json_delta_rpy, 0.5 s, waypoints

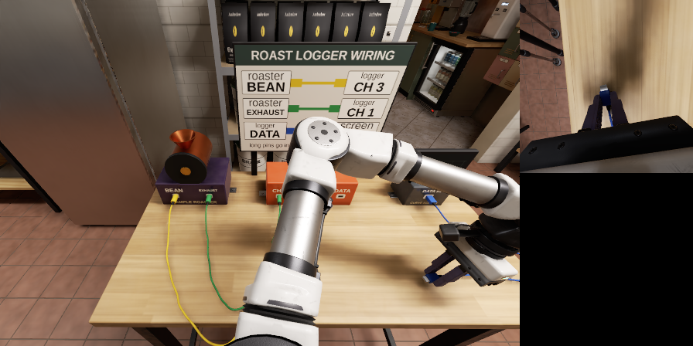R 495 -376 34, -5 25 -97, 98 22 0, 16. Base. Camera 254 3 527, 76 3 -65, 4 -100 0

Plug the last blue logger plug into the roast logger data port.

{"arm": {"position": {"x": 51.2, "y": 56.9, "z": 24.3}, "rotation": {"roll": 0.4, "pitch": 0.3, "yaw": -32.9}, "grip": 0.00}, "base": {"forward": -0.1, "left": 0.1, "turn_left": 0.0}}
